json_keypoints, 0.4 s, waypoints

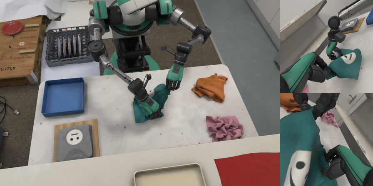R 760 -13 34, -3 -4 -100, 70 72 -5, 24, tips 15 26 124, 21 65 125, 4 66 125, -12 66 121, -28 67 109. L 685 92 142, 17 -12 -98, -81 55 -21, 0, tips 18 -42 123, 16 -58 126, 4 -53 124, -12 -49 122, -27 -51 109. Base. Camera 1276 -202 1093, -52 12 -85, 20 98 2
{"right": {"points": [764.0, -8.9, 153.5, 744.9, -29.1, 34.7, 775.8, 2.8, 32.6], "thumb": [15.4, 25.8, 124.2], "index": [21.0, 64.8, 125.4], "middle": [4.3, 65.8, 125.2], "ring": [-12.0, 66.2, 121.3], "little": [-28.1, 67.3, 109.3]}, "left": {"points": [664.0, 106.1, 259.7, 676.5, 97.6, 140.3, 692.7, 86.6, 144.4], "thumb": [17.6, -42.4, 122.6], "index": [15.9, -58.4, 126.3], "middle": [3.8, -52.6, 124.1], "ring": [-12.0, -48.6, 121.8], "little": [-27.2, -50.9, 109.2]}, "base": [0.0, 0.0, 0.000]}

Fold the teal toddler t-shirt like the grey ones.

{"right": {"points": [762.0, -11.0, 154.0, 747.7, -26.2, 34.8, 769.0, -4.3, 33.4], "thumb": [15.4, 33.1, 124.2], "index": [21.0, 57.8, 125.4], "middle": [4.3, 57.7, 125.3], "ring": [-12.0, 59.7, 121.3], "little": [-27.9, 59.5, 109.3]}, "left": {"points": [664.0, 106.1, 259.9, 676.4, 97.6, 140.4, 692.6, 86.6, 144.5], "thumb": [18.8, -68.5, 108.9], "index": [19.8, -36.5, 117.4], "middle": [4.5, -46.8, 121.2], "little": [-27.1, -50.9, 109.2]}, "base": [-0.1, 0.0, 0.000]}
